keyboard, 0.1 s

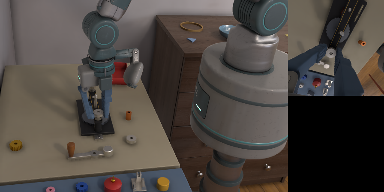R -59 583 843, 6 100 2, 93 -7 36, 27. Base. Camera 652, 5 52 85, 100 -10 0

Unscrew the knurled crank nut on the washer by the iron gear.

> a2 w2 q11 x12
